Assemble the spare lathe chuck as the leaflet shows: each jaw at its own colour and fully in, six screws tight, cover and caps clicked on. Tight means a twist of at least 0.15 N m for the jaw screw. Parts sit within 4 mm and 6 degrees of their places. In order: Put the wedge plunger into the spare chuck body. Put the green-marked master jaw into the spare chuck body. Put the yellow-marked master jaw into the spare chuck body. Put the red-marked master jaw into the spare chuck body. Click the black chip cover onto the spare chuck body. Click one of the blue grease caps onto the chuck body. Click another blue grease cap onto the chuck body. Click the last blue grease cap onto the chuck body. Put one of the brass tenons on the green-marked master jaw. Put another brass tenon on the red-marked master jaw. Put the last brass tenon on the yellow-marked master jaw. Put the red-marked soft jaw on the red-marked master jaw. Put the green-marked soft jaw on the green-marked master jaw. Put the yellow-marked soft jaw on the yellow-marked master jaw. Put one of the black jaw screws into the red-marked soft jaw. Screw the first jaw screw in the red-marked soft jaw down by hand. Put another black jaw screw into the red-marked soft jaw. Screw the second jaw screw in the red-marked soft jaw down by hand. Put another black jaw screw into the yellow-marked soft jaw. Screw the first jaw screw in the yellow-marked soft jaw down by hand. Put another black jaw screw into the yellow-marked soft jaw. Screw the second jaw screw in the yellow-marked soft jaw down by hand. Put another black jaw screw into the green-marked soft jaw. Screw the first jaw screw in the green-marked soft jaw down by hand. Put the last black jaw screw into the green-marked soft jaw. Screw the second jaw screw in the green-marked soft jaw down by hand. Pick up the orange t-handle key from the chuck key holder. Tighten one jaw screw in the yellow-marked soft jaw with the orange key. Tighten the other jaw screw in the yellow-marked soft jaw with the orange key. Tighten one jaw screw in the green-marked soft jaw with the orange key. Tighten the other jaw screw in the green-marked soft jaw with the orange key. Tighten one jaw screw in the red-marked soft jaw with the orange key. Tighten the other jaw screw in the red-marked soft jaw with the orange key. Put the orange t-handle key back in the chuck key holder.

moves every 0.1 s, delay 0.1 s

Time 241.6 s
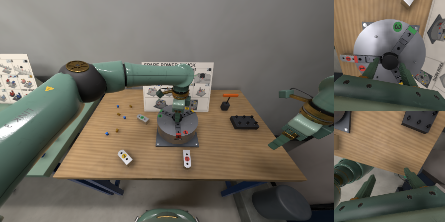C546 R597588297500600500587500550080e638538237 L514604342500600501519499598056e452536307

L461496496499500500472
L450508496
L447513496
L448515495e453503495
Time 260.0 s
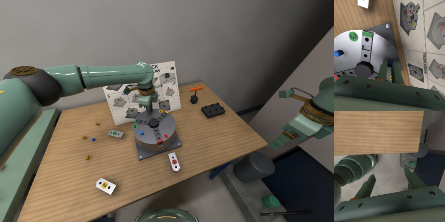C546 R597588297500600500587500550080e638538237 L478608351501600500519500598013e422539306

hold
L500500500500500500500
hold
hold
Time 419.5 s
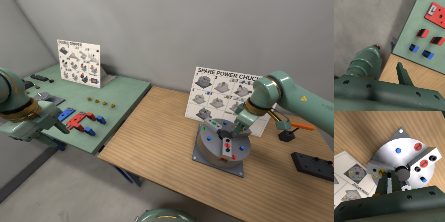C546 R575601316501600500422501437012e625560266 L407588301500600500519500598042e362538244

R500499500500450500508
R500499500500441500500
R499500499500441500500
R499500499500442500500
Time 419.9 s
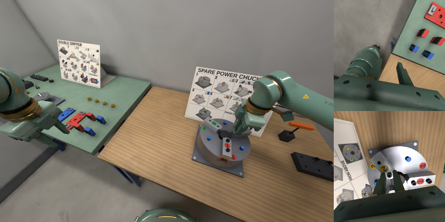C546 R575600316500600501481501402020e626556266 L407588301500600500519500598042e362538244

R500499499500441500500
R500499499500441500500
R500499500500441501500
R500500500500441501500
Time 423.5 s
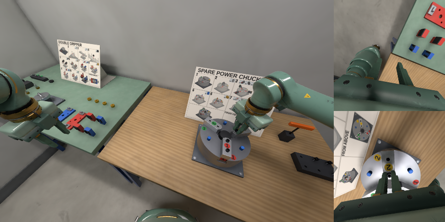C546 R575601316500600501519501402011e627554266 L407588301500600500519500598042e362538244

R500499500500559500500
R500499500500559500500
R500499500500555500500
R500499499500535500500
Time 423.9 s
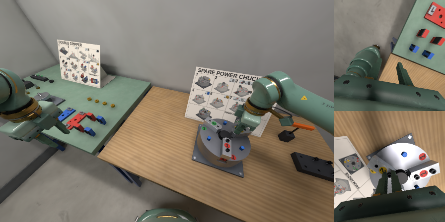C546 R575601316501600500436501423011e626558266 L407588301500600500519500598042e362538244

R500499500501513500500
hold
hold
R500499500500499500514
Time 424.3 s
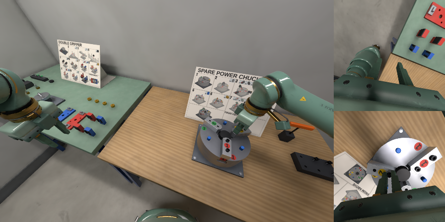C546 R575601316501600500422501438011e625560266 L407588301500600500519500598042e362538244

R500499500500499500510
hold
R500500499
R500498499
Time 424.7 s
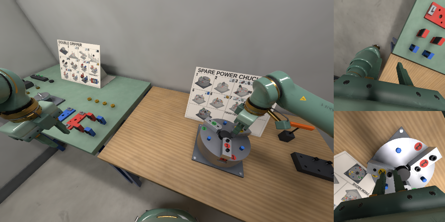C546 R575601316501600500422501437021e625560266 L407588301500600500519500598042e362538244

R500486499
R503475499500497500500
R518484495500486501500
R534500491500474501505
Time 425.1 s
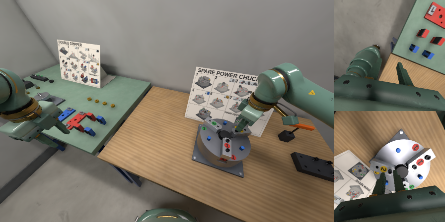C546 R577594316501600501425501434021e626557266 L407589301500600500519500598042e362538244

R542509489500467500500
R543511489500466500500
R541512489499467500500
R541512490500467500500
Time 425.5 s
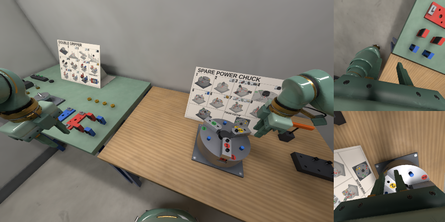C546 R594598312500600501464500407026e633551253 L407588301500600500519500598042e362538244

R543512489500466500500
R543512489500466500500
R542512489500466499500
R542512490500466499500
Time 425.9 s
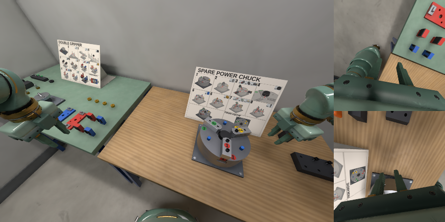C546 R613604307499600500514500401026e637545240 L407588301500600500519500598042e362538244

R542511489500466500500
R542511489500467500500
R542512489500466500500
R542512490500466499500
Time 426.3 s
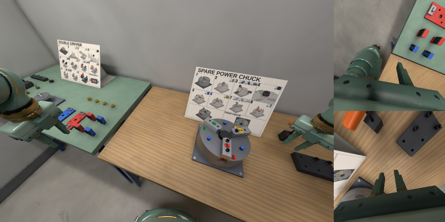C546 R631609302499600499561500420026e638540232 L407588301500600500519500598042e362538244

R542512490500466499500
R542512489500467500500
R542511489501467500500
R540511490501467500500
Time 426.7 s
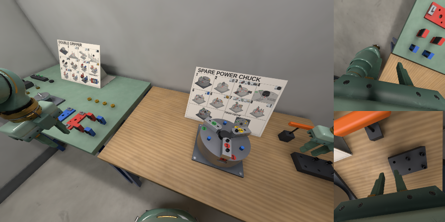C546 R649615298499600499592500460026e638538230 L407588301500600500519500598042e362538244

R534510492500472499500
R525507494500479499500
R514503497500488499500
hold
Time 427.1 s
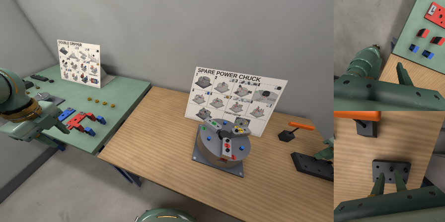C546 R662618295500600500600500494026e638539230 L407588301500600500519500598042e362538244

R500500499
R500500499500500500500
hold
hold
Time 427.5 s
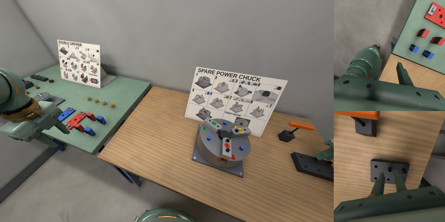C546 R663619294500600500600500498026e638540231 L407588301500600500519500598042e362538244

R501505502
R502512503
R501514502501500500500
R500512501
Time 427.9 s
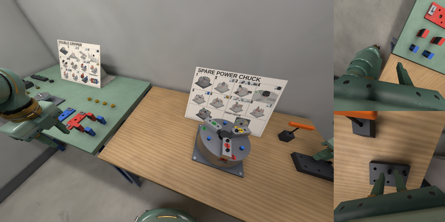C546 R663622295500600500600500498026e638541232 L407588301500600500519500598042e362538244

R500507500
hold
hold
R500499499500500500474
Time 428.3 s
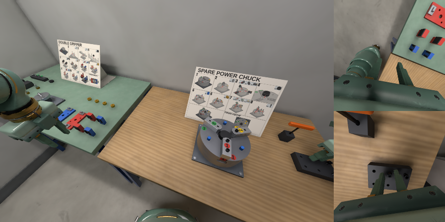C546 R664625295500600500600500498026e638543233 L407588301500600500519500598042e362538244

hold
hold
R500500500
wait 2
R500484500
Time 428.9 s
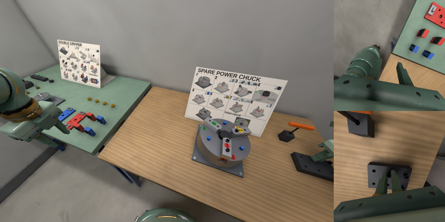C546 R664625295500600500600500498012e638542233 L407588301500600500519500598042e362538244

R499467501500499500500
R495455501500496500500
R488453503500491500500
R476462507500480501500
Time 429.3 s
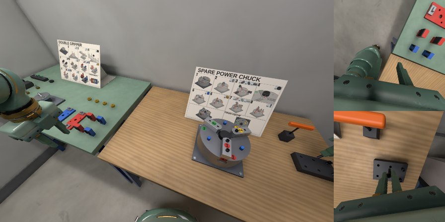C546 R662610296501600501600499502012e638538230 L407588301500600500519500598042e362538244

R465476510499469501500e501500498
R459487512499465500500
R457491512500464501500
R457492511500463501500
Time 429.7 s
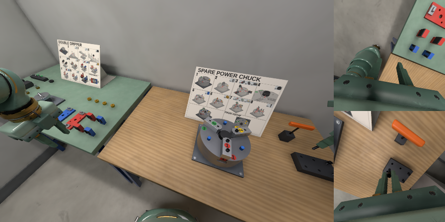C546 R647600300501600501589499545012e638536228 L407588301500600500519500598042e362538244

R458491512500464501500
R458492512499465501500
R458493512499464500500
R459492512500464500500
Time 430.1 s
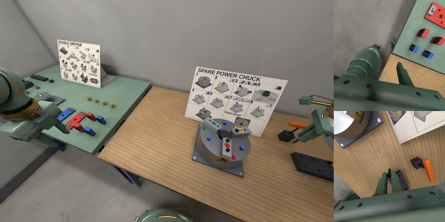C546 R629597305500600500552500585012e638539233 L407588301500600500519500598042e362538244

R458491512500464501500
R458492511500464501500
R459492511500465500500
R458492512500465500500
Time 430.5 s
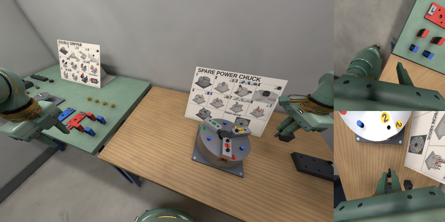C546 R611593311500600500500500600012e637545242 L407588301500600500519500598042e362538244

R458492512500464501500
R459492512499464501500
R461492511500466500500
R470497508500475500500
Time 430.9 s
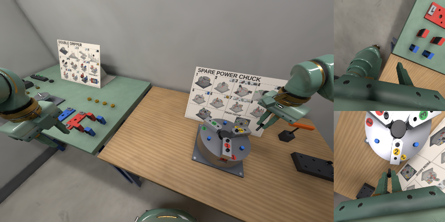C546 R593590316500600499449500586012e633549255 L407588301500600500519500598042e362538244

R481503505500484500500
R491503502500492501500
hold
hold
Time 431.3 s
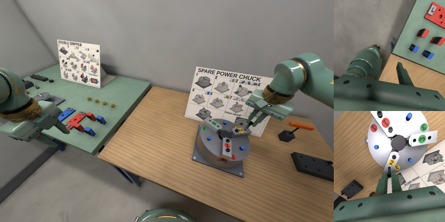C546 R585590318500600499432500573012e629550263 L407588301500600500519500598042e362538244

hold
R500501500
R500502500500500499500
R500503499
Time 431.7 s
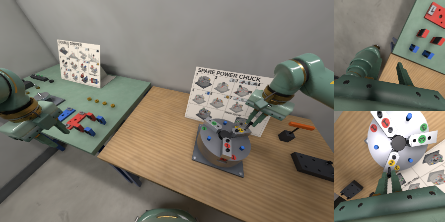C546 R585591318500600499432500573012e629551263 L407588301500600500519500598042e362538244

R500503499
R500504499
R500504500
R500504500
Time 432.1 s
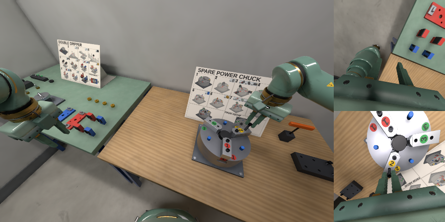C546 R585592318500600499432501573012e629551262 L407588301500600500519500598042e362538244

R500505499
R500505499
R500504500
R500504500
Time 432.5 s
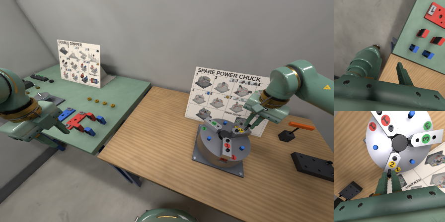C546 R585594318500600499432501573012e629552262 L407588301500600500519500598042e362538244

R500505499
R500505499
R500505500
R500504500
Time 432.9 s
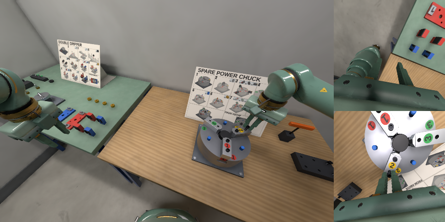C546 R585597318500600499432501573012e629553262 L407588301500600500519500598042e362538244

R500504499
R500505499
R500505500
R500505500
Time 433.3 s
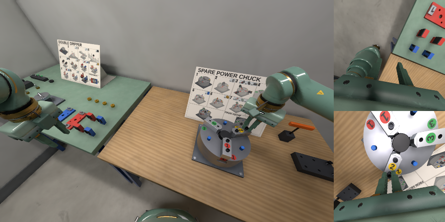C546 R585599318500600499432501573012e629554262 L407588301500600500519500598042e362538244

R500504500
R500500500
hold
hold
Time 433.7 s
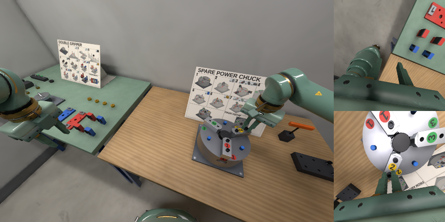C546 R585600318500600499432501573012e629554262 L407588301500600500519500598042e362538244

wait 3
R500500499500525500500
R500500499500550500500
R500500500500559500500
R500500500500558500500
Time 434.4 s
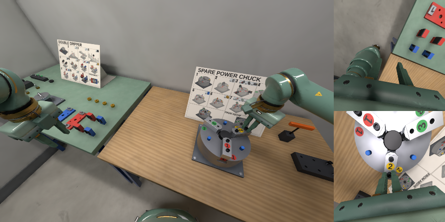C546 R585600318500600499463501593012e629556261 L407588301500600500519500598042e362538244

R500500500500559500500
R500500500500559500500
R500500499500559500500e500503499
R500500499500560500500
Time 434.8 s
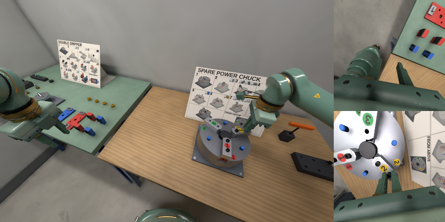C546 R585600318499600499548501588012e628559261 L407588301500600500519500598042e362538244

R500500499500560500500e500501499
R500500499500559500500e501498498
R500500499500559500500e501498499
R500500499500559500500
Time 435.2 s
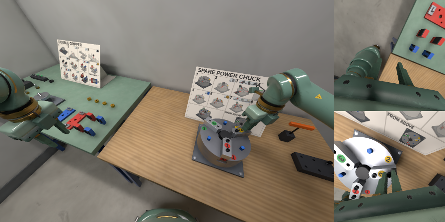C546 R585600318499600500599501516012e628560261 L407588301500600500519500598042e362538244

R500500499500558500500e500502499
R500500500500559500500e500497501
R500500500500560500500
R500500499500559500500e500500500
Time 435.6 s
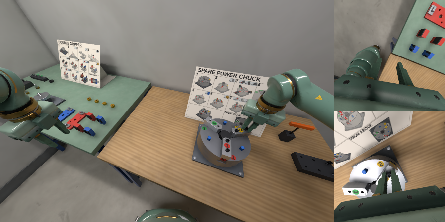C546 R585600318499600501574501433012e628560261 L407588301500600500519500598042e362538244

R500500499500559500500e501497500
R500500499500559500500e500497501
R500500499500559500500e500498501
R500500499500559500500e500499501
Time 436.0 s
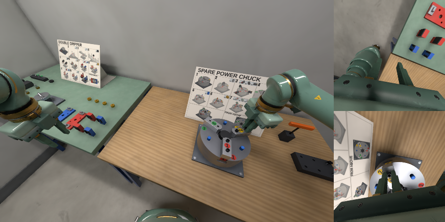C546 R585600318501600501495501400012e628559261 L407588301500600500519500598042e362538244

R500500499500560500500e499501502
R500500499500555500500
R500500499500534501500
R500500499500512501500
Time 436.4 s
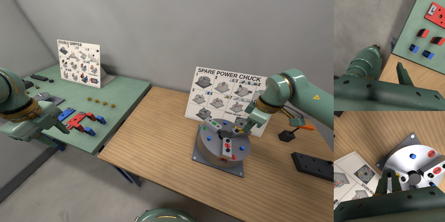C546 R586600318502600500426501432012e628560261 L407588301500600500519500598042e362538244

R500500499500502500500
hold
R500500499500496500514
R500500500500475500508
